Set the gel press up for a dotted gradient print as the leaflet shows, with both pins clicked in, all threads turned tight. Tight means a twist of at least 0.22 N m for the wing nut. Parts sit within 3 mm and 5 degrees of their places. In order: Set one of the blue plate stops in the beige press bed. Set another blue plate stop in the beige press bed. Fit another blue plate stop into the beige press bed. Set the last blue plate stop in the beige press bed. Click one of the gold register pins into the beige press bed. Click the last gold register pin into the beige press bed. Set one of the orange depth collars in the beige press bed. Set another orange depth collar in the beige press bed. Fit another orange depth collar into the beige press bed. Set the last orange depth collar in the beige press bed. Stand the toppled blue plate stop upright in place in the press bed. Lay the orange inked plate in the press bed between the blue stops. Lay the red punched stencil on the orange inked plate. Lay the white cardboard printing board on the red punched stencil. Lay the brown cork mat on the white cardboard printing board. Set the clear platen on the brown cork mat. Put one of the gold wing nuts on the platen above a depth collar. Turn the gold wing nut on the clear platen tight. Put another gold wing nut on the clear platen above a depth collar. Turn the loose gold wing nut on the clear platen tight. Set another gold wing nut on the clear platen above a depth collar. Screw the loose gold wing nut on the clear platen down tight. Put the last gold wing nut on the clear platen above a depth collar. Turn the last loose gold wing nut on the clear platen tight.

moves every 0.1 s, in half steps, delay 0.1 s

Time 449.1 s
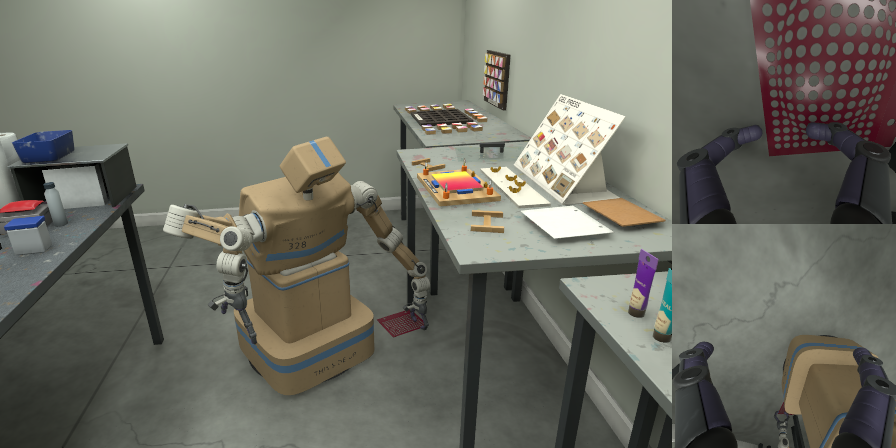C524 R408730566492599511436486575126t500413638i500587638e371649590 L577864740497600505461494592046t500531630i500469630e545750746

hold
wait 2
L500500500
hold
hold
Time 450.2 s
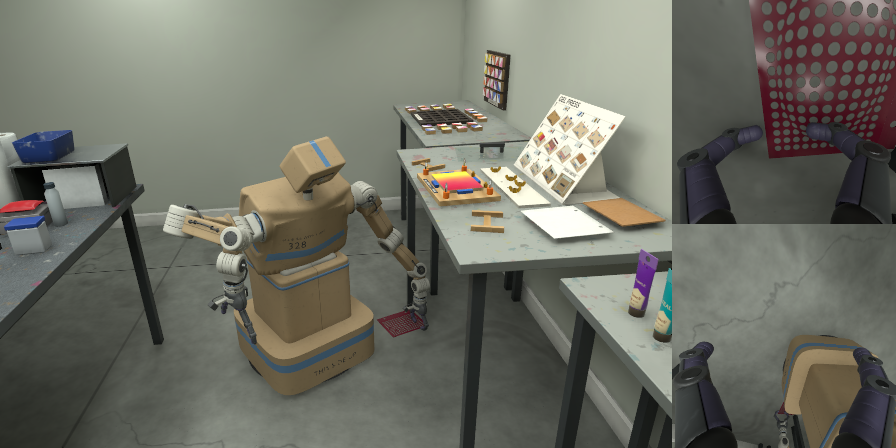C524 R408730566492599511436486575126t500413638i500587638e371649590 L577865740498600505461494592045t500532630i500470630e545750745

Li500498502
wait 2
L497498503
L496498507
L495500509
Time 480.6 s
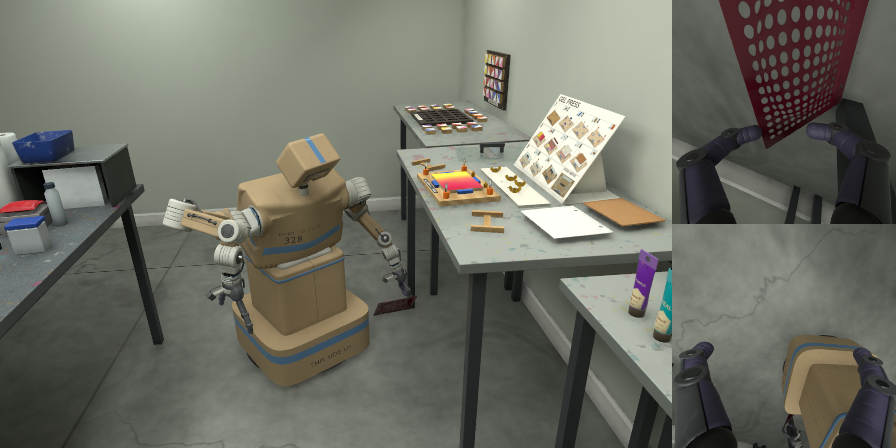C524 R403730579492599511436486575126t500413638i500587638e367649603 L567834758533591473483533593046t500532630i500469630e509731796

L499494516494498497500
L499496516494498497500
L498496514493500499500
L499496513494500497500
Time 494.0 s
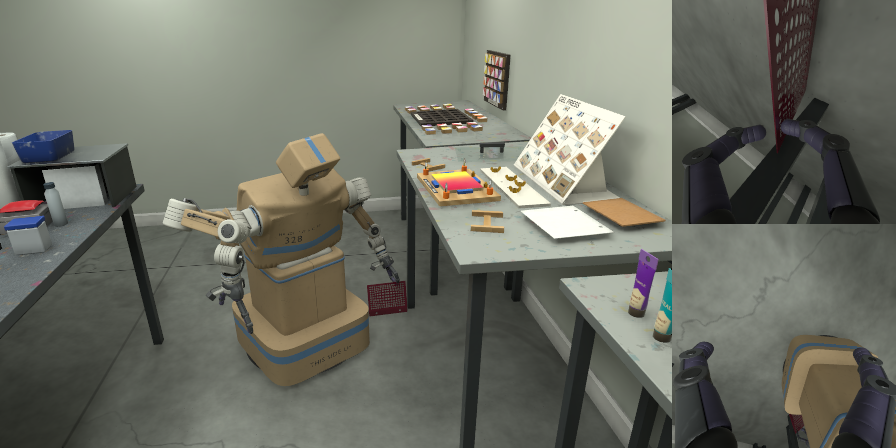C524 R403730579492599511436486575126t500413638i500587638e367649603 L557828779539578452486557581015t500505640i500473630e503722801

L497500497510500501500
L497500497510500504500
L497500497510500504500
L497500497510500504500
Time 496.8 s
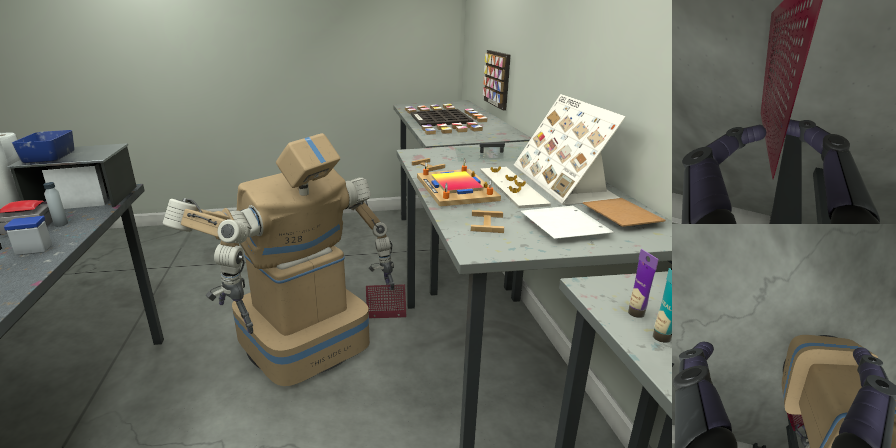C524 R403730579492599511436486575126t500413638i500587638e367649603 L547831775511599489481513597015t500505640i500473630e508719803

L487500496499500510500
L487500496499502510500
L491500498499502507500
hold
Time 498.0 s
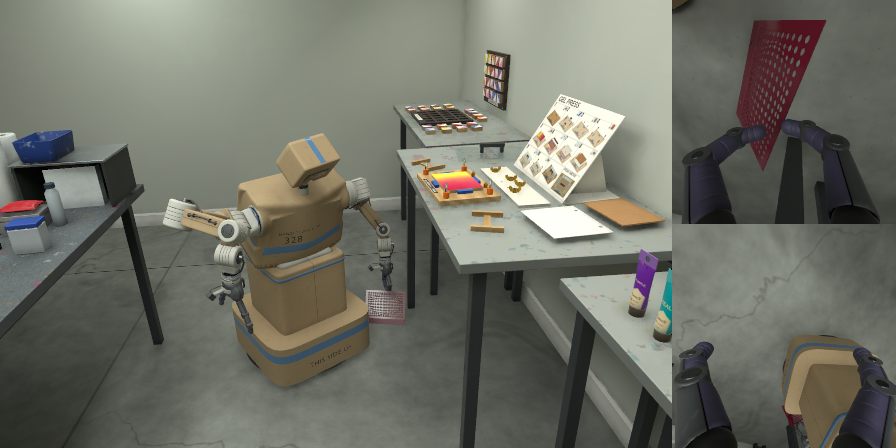C524 R403730579492599511436486575126t500413638i500587638e367649603 L543832774503599488481512597015t500505640i500473630e511720803

hold
hold
hold
hold
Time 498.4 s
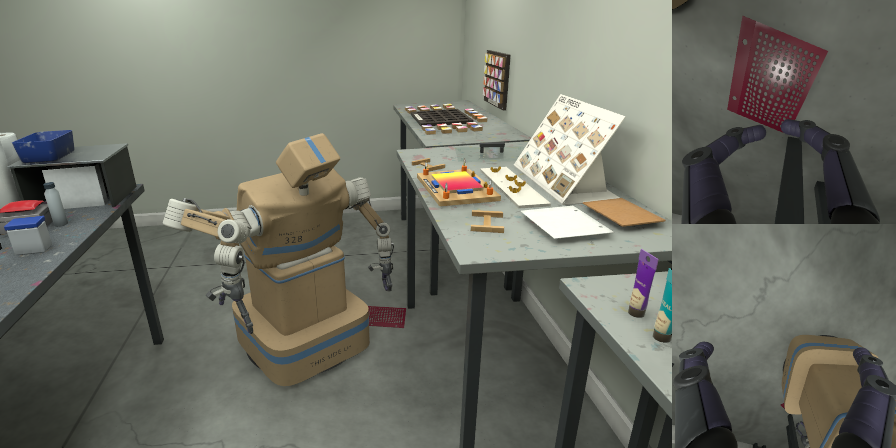C524 R403730579492599511436486575126t500413638i500587638e367649603 L543832774503599488481512597015t500505640i500473630e511720803

hold
hold
L498518496506510500500t500510494i500505500
L495540490513522501500t500526490i500496500
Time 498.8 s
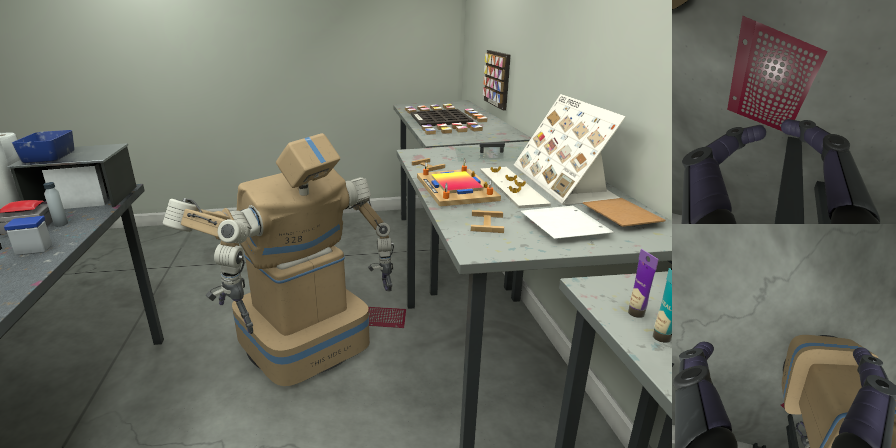C524 R403730579492599511436486575126t500413638i500587638e367649603 L543832774503599488481512597015t500505640i500473630e511720803

L495554485516528501500t500525491
L492554485517528499500
L492554485518530501500
L492556485518530501500
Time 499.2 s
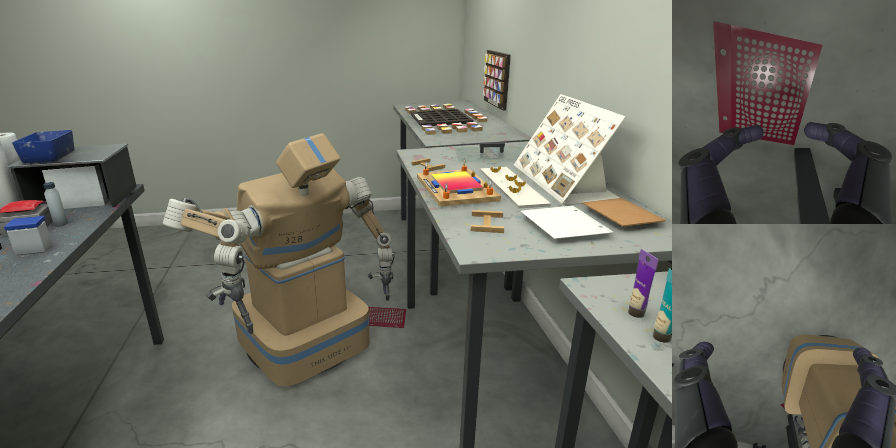C524 R403730579492599511436486575126t500413638i500587638e367649603 L542844772501600499501501600044t500530630i500470630e515727798

L494560486516528501500i500499500
L494562489513522501500
L495552493508514500500
L497540497
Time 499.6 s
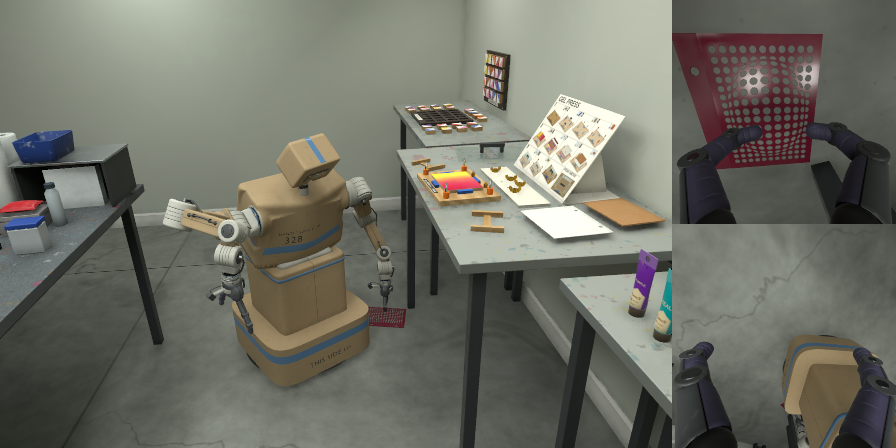C524 R403730579492599511436486575126t500413638i500587638e367649603 L541856769501600509519491598046t500531630i500469630e519737789

L497522500
L500506500
hold
hold
L500504500
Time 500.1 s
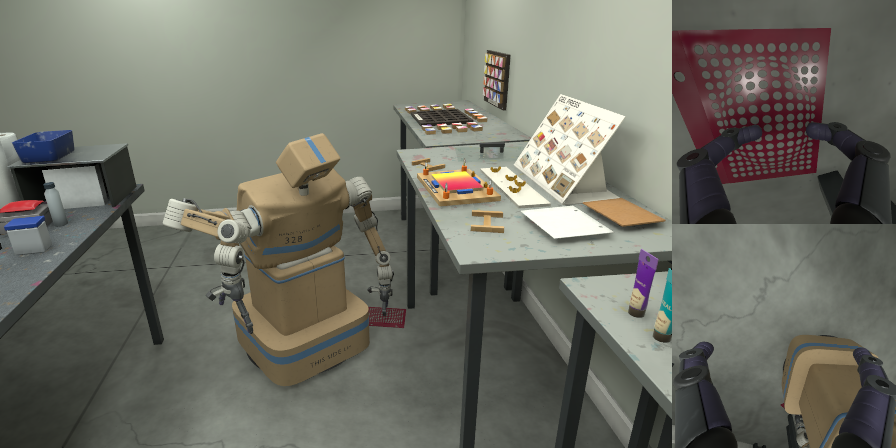C524 R403730579492599511436486575126t500413638i500587638e367649603 L540860769502599510520490597046t500531630i500469630e520741785

L500508500
L500512500
L500510500
L500510500
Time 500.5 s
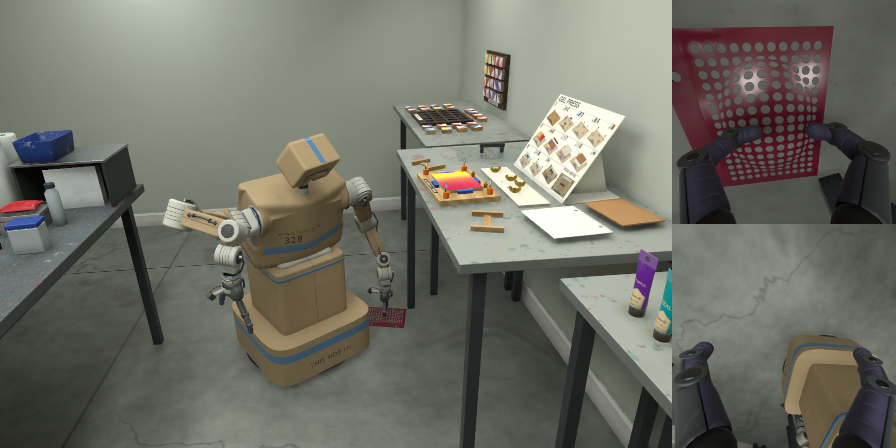C524 R403730579492599511436486575126t500413638i500587638e367649603 L540862769502599510520490597046t500531630i500469630e520743783

L500508500
L499506501
hold
hold
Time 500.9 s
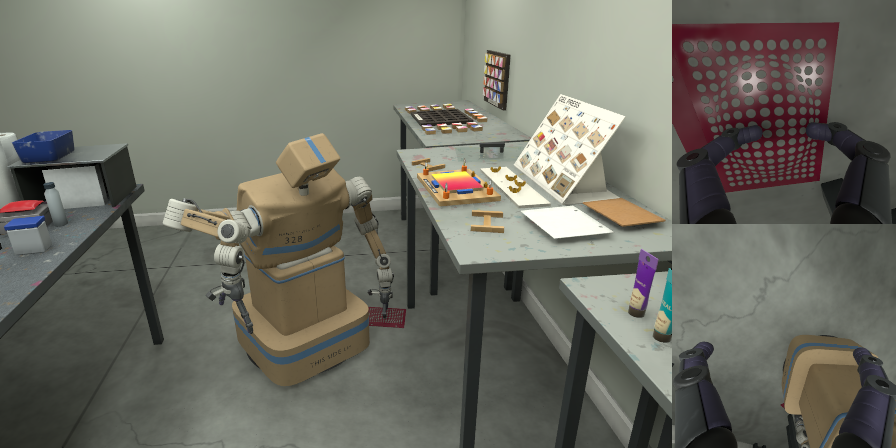C524 R403730579492599511436486575126t500413638i500587638e367649603 L540864769502599510520490597045t500531630i500469630e520744782

Li500499501
Li500499502
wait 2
L500502500
hold
Li500498502
hold
Li500497503
hold
L507502501
L514502502
L520500502i500496503
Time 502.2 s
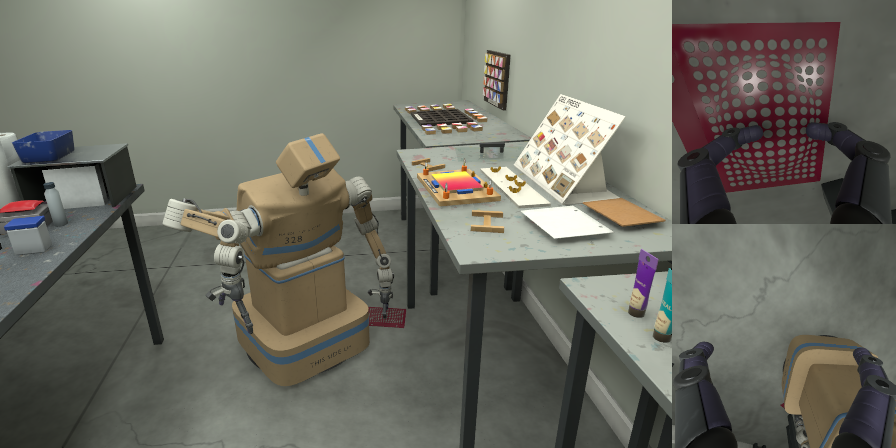C524 R403730579492599511436486575126t500413638i500587638e367649603 L541864769501600510520490597045t500531630i500470630e520744782

L518500501
L518502501i500496503
L516502501
L513500501
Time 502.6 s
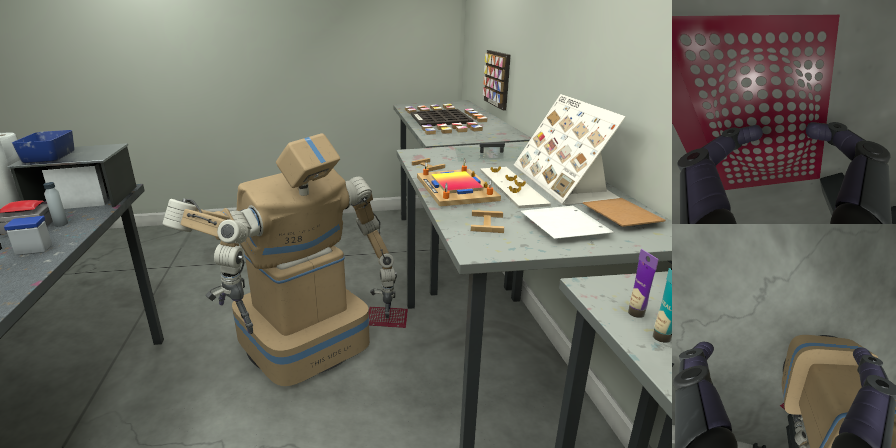C524 R403730579492599511436486575126t500413638i500587638e367649603 L544864769501600509520490597045t500531630i500469630e522744781

Li500496503
hold
L501502501
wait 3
L501502499
L500502494
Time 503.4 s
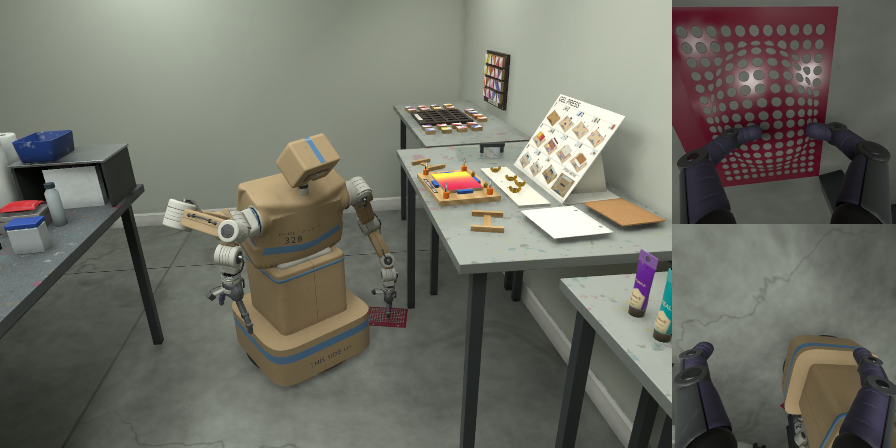C524 R403730579492599511436486575126t500413638i500587638e367649603 L545864770501600509520490598046t500531630i500469631e523744781

L504502493
L510502493
L514500494
L514502497
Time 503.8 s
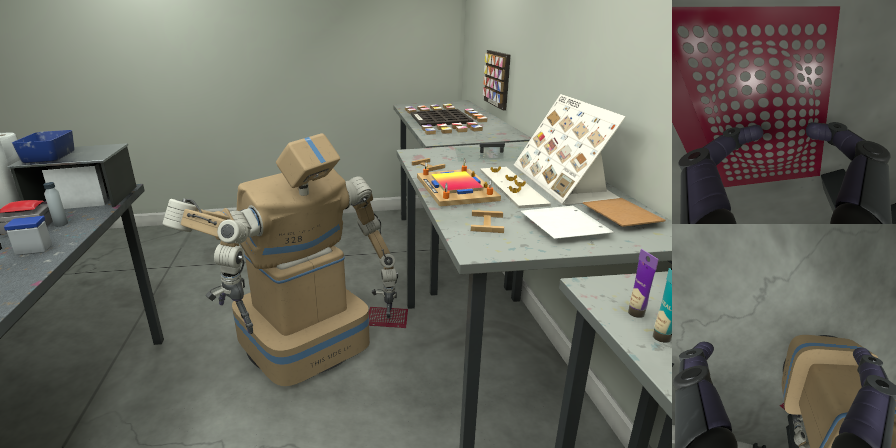C524 R403730579492599511436486575126t500413638i500587638e367649603 L546864769501600510520490597045t500531630i500470631e523744780

L510502498i500495502
L507500498
hold
hold
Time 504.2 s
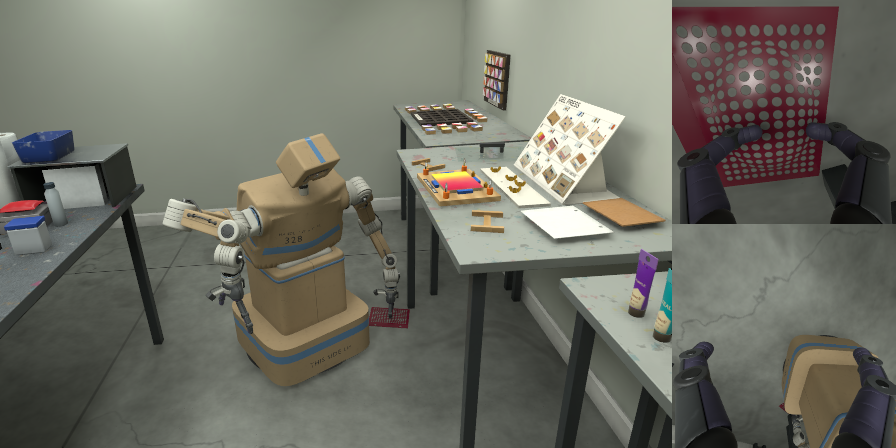C524 R403730579492599511436486575126t500413638i500587638e367649603 L548864768501600510520490597046t500531630i500469631e525745780

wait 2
L501502501
L502502504
L503500506
L503500506
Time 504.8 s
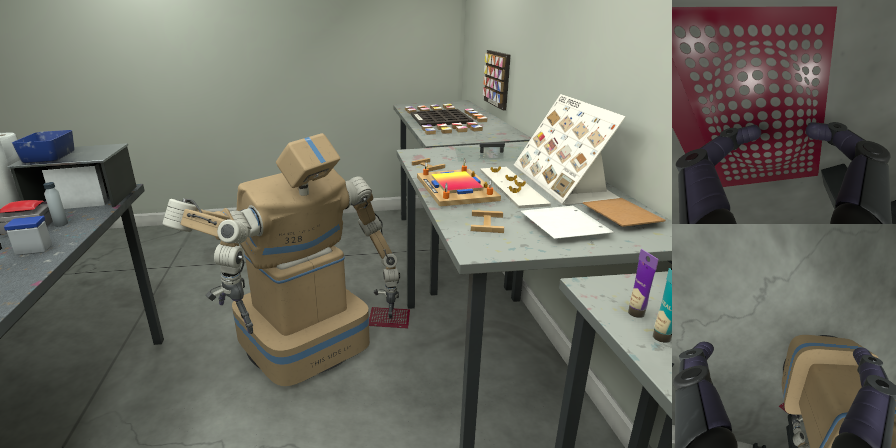C524 R403730579492599511436486575126t500413638i500587638e367649603 L548864768501600510520490597047t500531630i500467631e525744780

Li500498502
L500502503i500499502
hold
Li500500502
L501496499500500500500
L502480491501500499500i500501502
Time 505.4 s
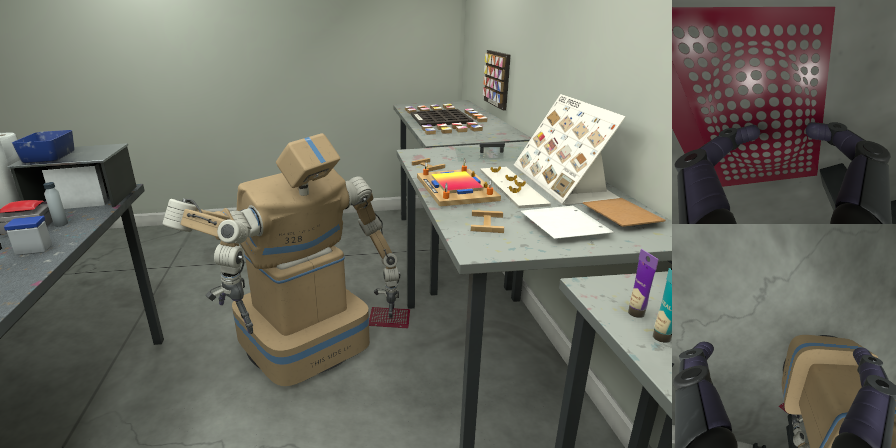C524 R403730579492599511436486575126t500413638i500587638e367649603 L548864769502600509520491598048t500531630i500467631e525744780

L508464477501502496500i500501501
L516468447498502493500i500502499
L525486417495502490500i500502498
L529498398494504489500
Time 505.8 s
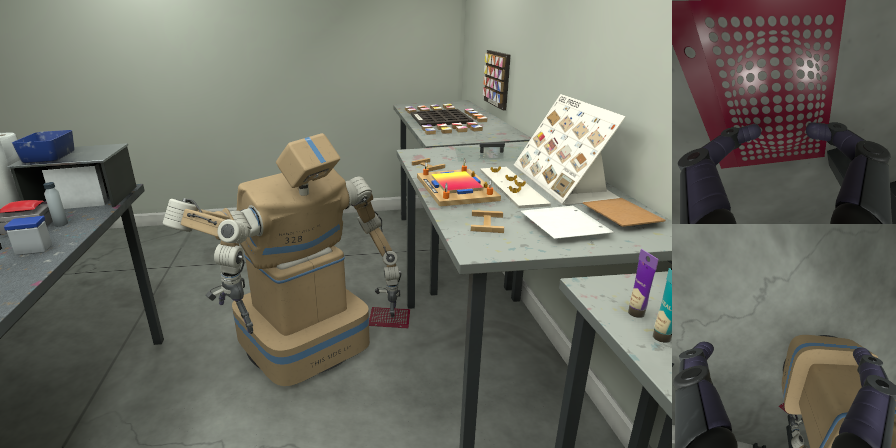C524 R403730579492599511436486575126t500413638i500587638e367649603 L551858761505599509521490597047t500531630i500468632e524742782

L530498397495504487500
L530498394495504487500
L530498394495504487500
L530498397495504487500
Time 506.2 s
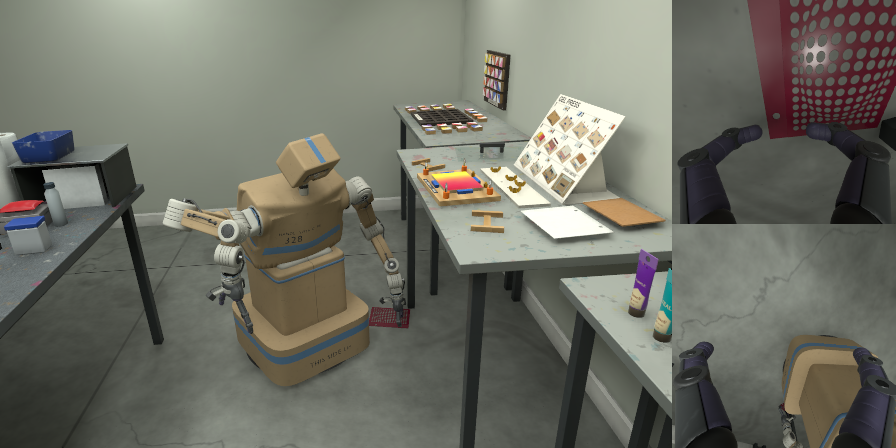C524 R403730579492599511436486575126t500413638i500587638e367649603 L557859740514599505523492597046t500531630i500469631e526748774

L530498397492504488500
L529498401492504488500
L526498407494502489500
L524498421495502490500
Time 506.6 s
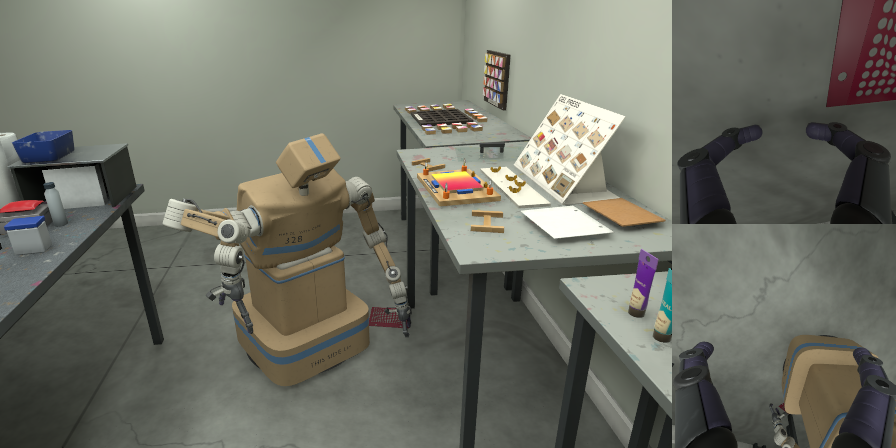C524 R403730579492599511436486575126t500413638i500587638e367649603 L563859719522598501525494597046t500531630i500469631e528753763

L516498444498502493500
L509498470498502496500
hold
hold
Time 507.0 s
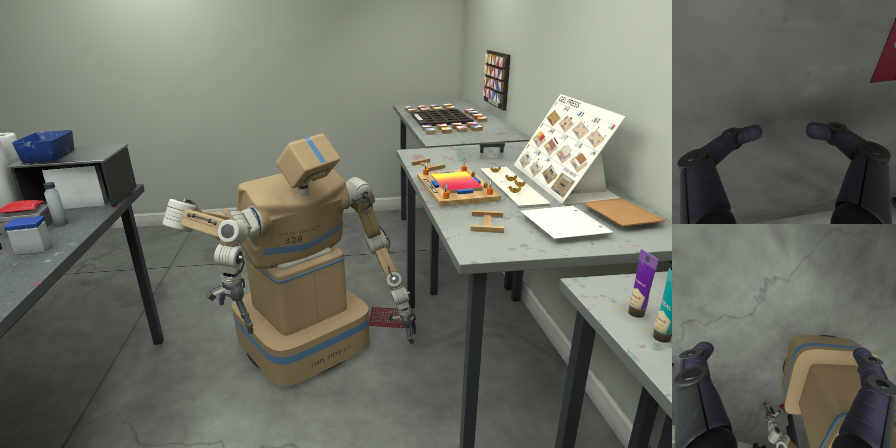C524 R403730579492599511436486575126t500413638i500587638e367649603 L566859709526597499525494597046t500531630i500469631e530755754

hold
B499500500
B492502500
B478507500
B463511500
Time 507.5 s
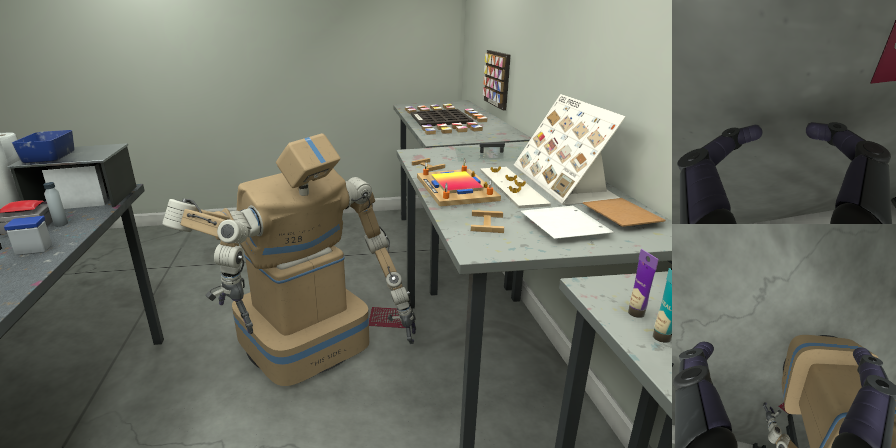C524 R403730580492599512436486575126t500413638i500587638e366649604 L566859710526597499525494597046t500531630i500469631e530755755

B451515500
B446516500
B446516500
B451514500
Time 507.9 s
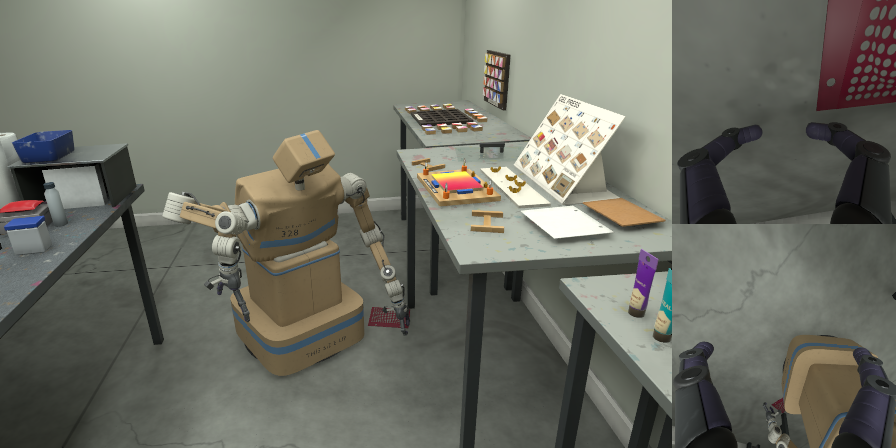C524 R397730598492599511436487575126t500413638i500587638e361649622 L561859728526597499525494597046t500531630i500469631e524755773

B463511500
B478506500
hold
hold
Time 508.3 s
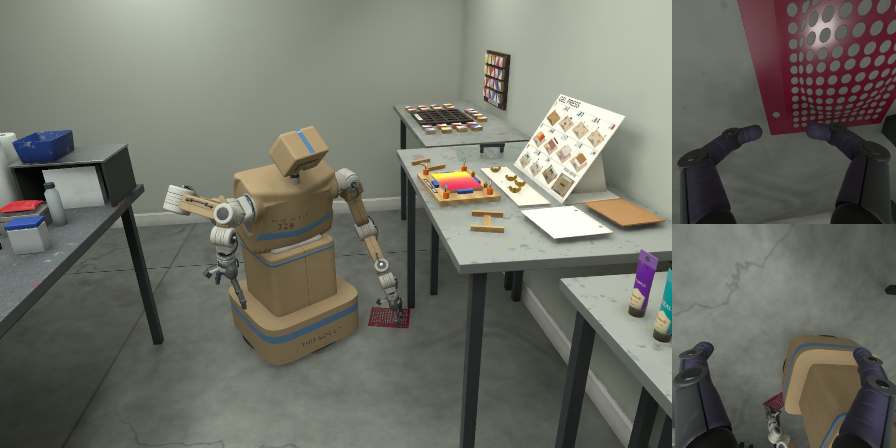C524 R392730614492599511436487575126t500413638i500587638e356649637 L556859743526597499525495597046t500531630i500469631e519755788

hold
hold
hold
hold
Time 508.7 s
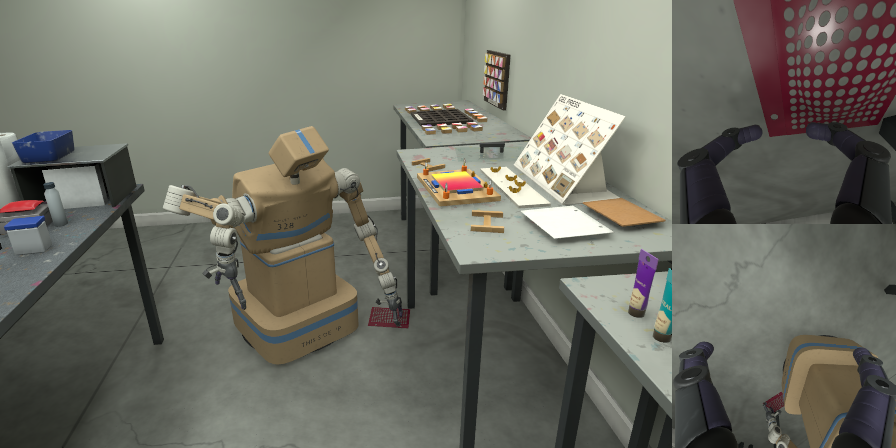C524 R392730614492599511436486575126t500413638i500587638e356649638 L555859743526597499525494597046t500531630i500469631e519755788

hold
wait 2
L503512497
L504526496497500500500
L503524497
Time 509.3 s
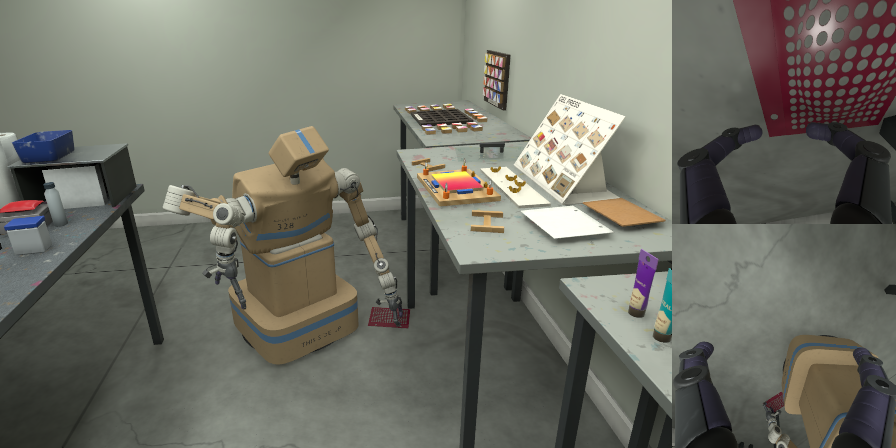C524 R392730614492599511436486575126t500413638i500587638e356649638 L556860743526597499526494597046t500531630i500469631e519755787

L500516500
hold
hold
hold
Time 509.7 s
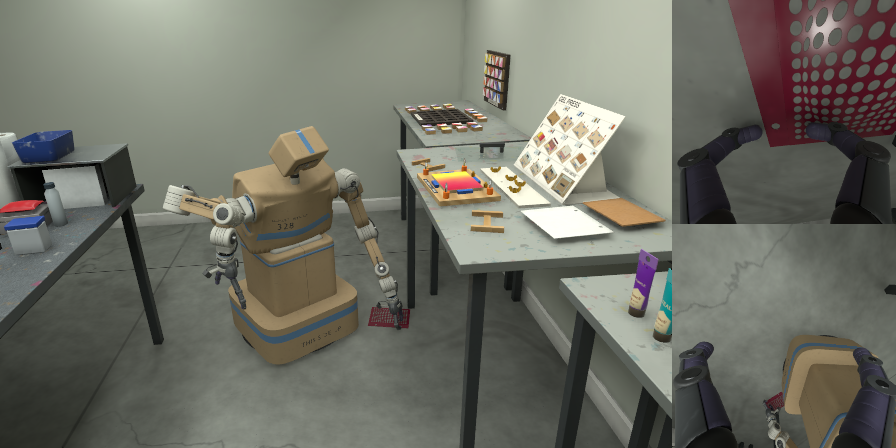C524 R392730613492599511436486575126t500413638i500587638e356649638 L556864743526597498525495597046t500531630i500469631e519756783

hold
L501498501
L501500501
L500500500
hold
L499500499
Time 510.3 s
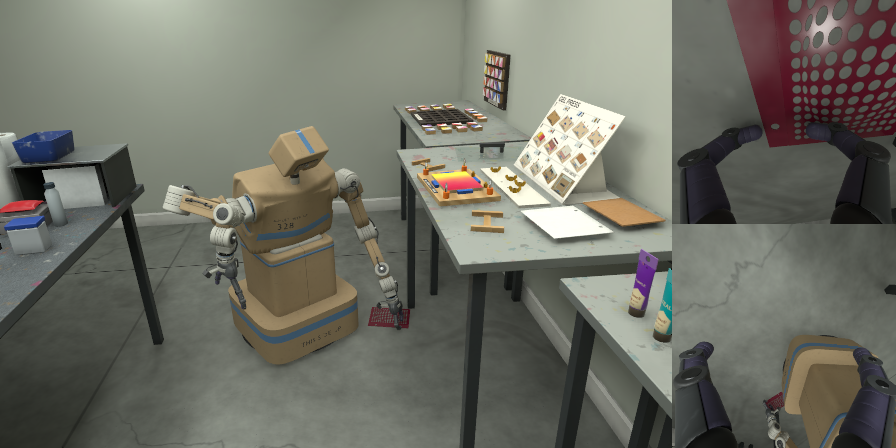C524 R392730613492599511436486575126t500413638i500587638e356649638 L556864743526597498525495597045t500531630i500469631e519756783

L500500500
hold
Li500499501
hold
Li500498501
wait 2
L500498506
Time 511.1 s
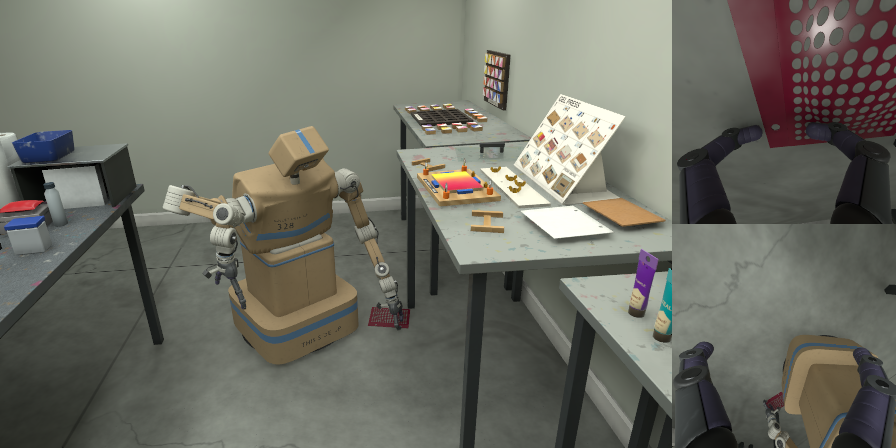C524 R392730613492599511436486575126t500413638i500587638e356649638 L556864743526597498525496597045t500531630i500469630e519756783

L500498508
L502500510i500499501
L502500510
L502500510i500501501
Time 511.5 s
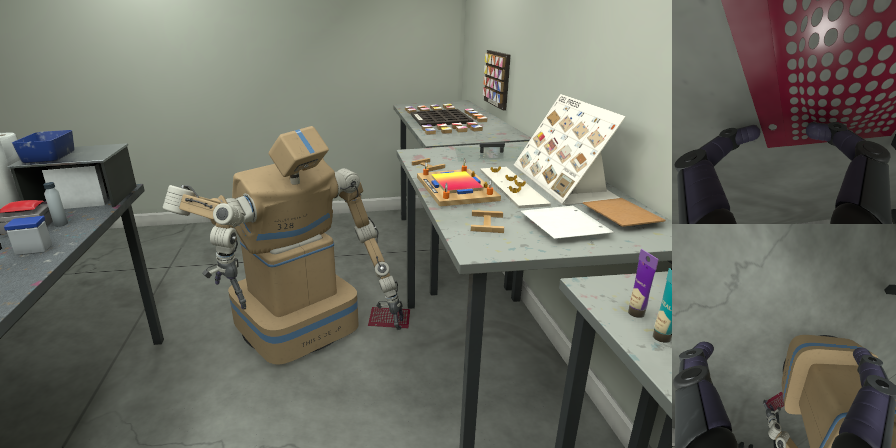C524 R392730613492599511436486575126t500413638i500587638e356649638 L556864744526597497526496597048t500531630i500467630e520756784

L502500510i500502501
L505500510i500503501
L505500510
L503500508i500504500
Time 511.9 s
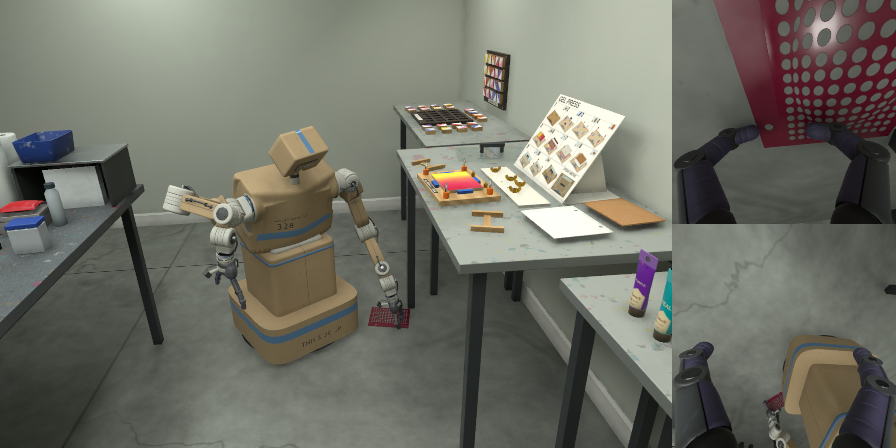C524 R392730613492599511436486575126t500413638i500587638e356649638 L557864745526597497526496597049t500531630i500466631e520755785

Li500505500
hold
Li500506500
hold
Li500506500
Li500506500
Li500507499
L503500508
Li500507499
L503500508503498500500
Li500508499
hold
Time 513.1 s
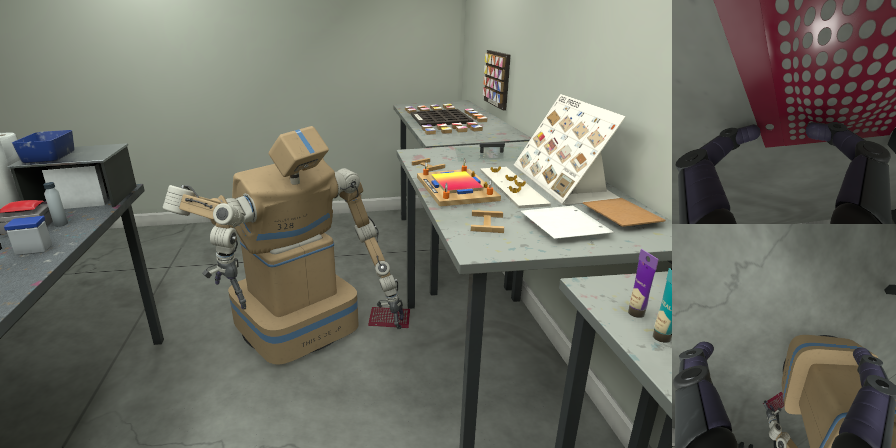C524 R392730613492599511436486575126t500413638i500587638e356649638 L557864745526597497526496597048t500531630i500467631e520755785

Li500509498
hold
hold
Li500510498
hold
hold
hold
Li500511497
hold
hold
Li500511497
hold
Li500512497
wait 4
L503498508i500512496
hold
Li500512496
L503496508
hold
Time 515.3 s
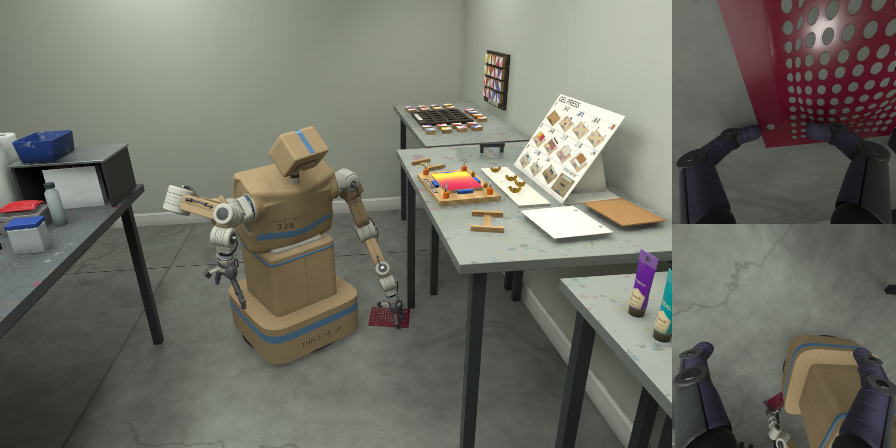C524 R392730613492599511436486575126t500413638i500587638e356649638 L557864745526597498525496597047t500531630i500468631e520755785

L503496508i500512496
L503494508
Li500512496
L505496510
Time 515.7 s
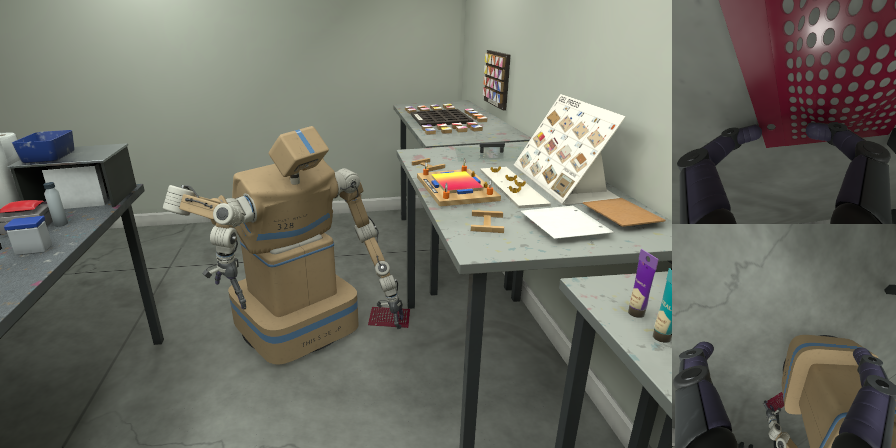C524 R392730613492599511436486575126t500413638i500587638e356649638 L556864745526597498525496597046t500531630i500469631e520755785

hold
hold
L503498508
hold
Li500512495
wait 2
L505496510
L505492507
L505490507499500499500i500511496
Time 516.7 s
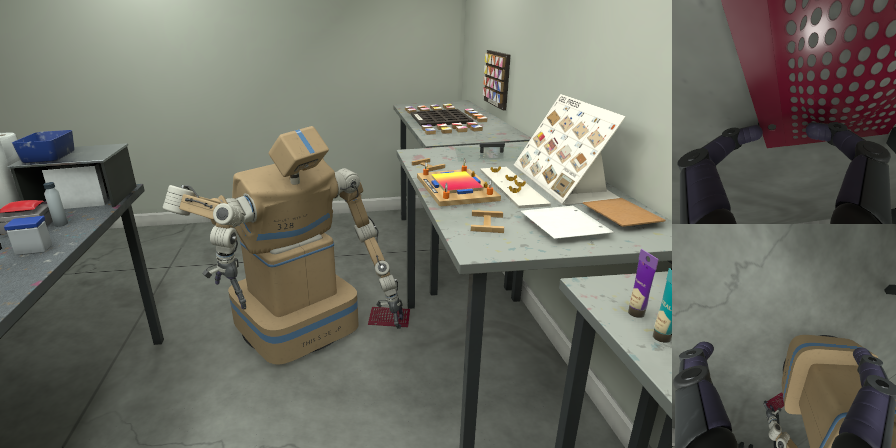C524 R392730613492599511436486575126t500413638i500587638e356649638 L556863744525597497525496597045t500531630i500469630e520755785

L505490510
L505488510
L503486508500498500500i500510497
L503486508499498501500
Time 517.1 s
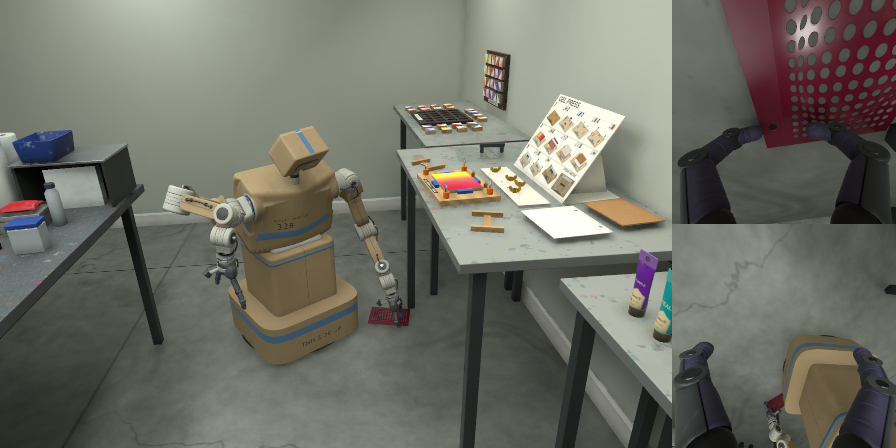C524 R392730614492599511436486575126t500413638i500587638e356649638 L556861744526597496525497597045t500531630i500470630e520755788

L503488508499500501500
L505486510497500500500i500509497
L503486511
L503486508i500508498
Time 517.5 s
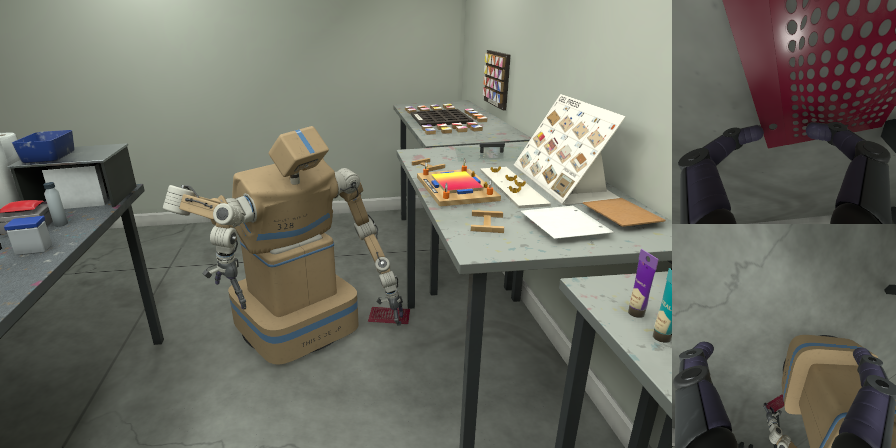C524 R392730613492599511436486575126t500413638i500587638e356649638 L556859744525597495525499597044t500531630i500470630e519754791

L503488508500500500500
L503490508
L503492508497500500500i500507498
L503494508
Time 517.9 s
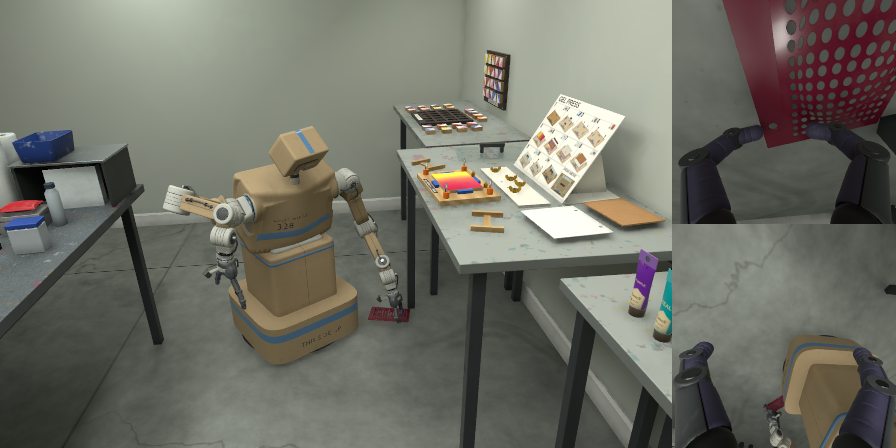C524 R392730614492599511436486575126t500413638i500587638e356649638 L556857745525597494525500597044t500531630i500470630e519753793

hold
Li500507498
L503498506i500506499
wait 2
L502496507
L502494507i500506498
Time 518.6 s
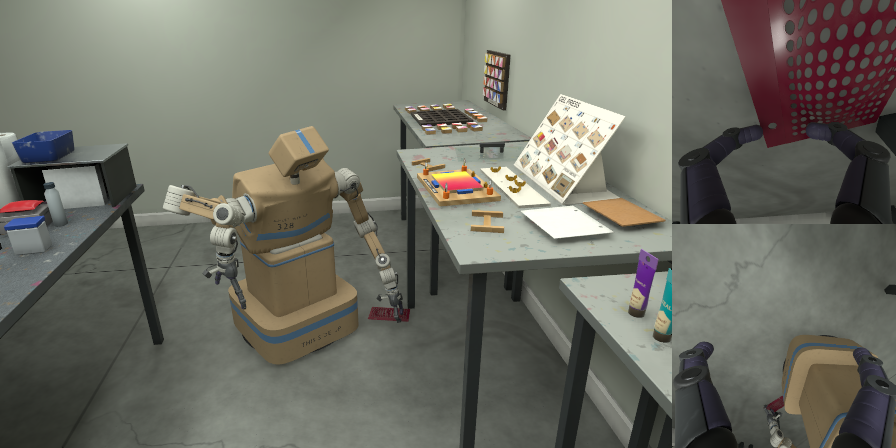C524 R392730614492599511436486575126t500413638i500587638e356649638 L557856745525597492525501597045t500531630i500470631e519753794

L503490508500498500500
L505488510497498500500
L505488510i500505498
L505488510497500500500
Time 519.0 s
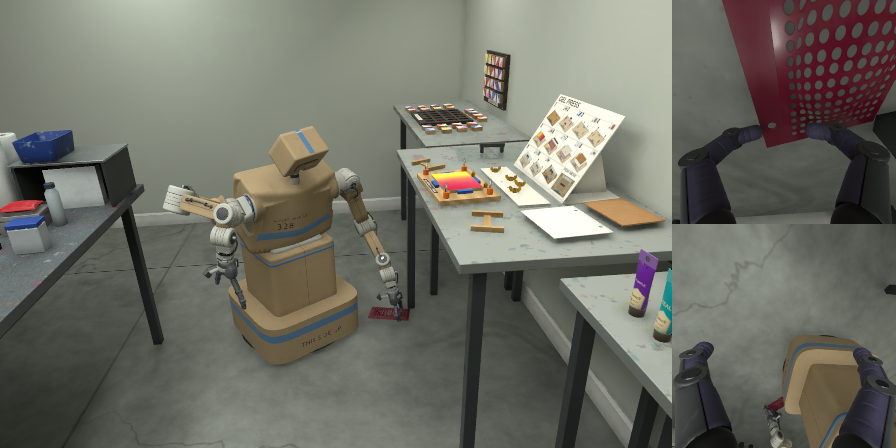C524 R392730613492599511436486575126t500413638i500587638e356649638 L557854746525597491525502597045t500531630i500469631e519753796

L502486510
L502486510497500500500
L503486511
L503486511497500500500
